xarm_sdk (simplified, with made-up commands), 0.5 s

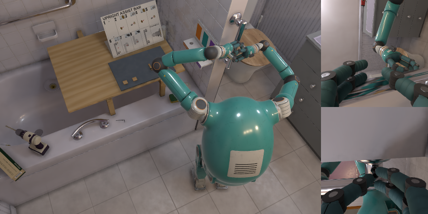R 483 -43 1019, -35 93 -6, 3 -5 -100, 0, tips 0 -9 146, 12 10 147, -12 6 146. L 397 -16 1185, 46 -80 -39, -19 34 -92, 21, tips 0 20 145, 12 -19 146, -12 -19 147. Base. Camera -680 500 2329, 52 -4 -85, -5 -100 2
right.set_servo_cartesian([482.6, -42.6, 1018.6, -93.6, -0.7, 20.8])
right.set_gripper_position(0)
right.move_thumb(0.0, -8.9, 145.6)
right.move_index(11.5, 9.8, 146.8)
right.move_middle(-11.5, 6.4, 145.9)
left.set_servo_cartesian([396.7, -16.0, 1184.8, -112.7, 0.1, -150.1])
left.set_gripper_position(145)
left.move_thumb(0.0, 19.8, 145.0)
left.move_index(11.5, -18.5, 146.3)
left.move_middle(-11.5, -19.0, 146.5)
base.move(0.0, 0.0, 0.0)

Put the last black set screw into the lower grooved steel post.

right.set_servo_cartesian([481.2, -38.2, 1018.7, -93.6, -0.7, 20.8])
right.move_thumb(0.0, -6.1, 144.7)
right.move_index(11.5, 5.8, 145.3)
right.move_middle(-11.5, 6.5, 145.2)
left.set_servo_cartesian([398.4, -15.2, 1184.9, -112.7, -0.2, -149.9])
left.set_gripper_position(152)
left.move_index(11.5, -18.9, 146.4)
left.move_middle(-11.5, -20.8, 147.3)
base.move(0.0, 0.1, 0.0)
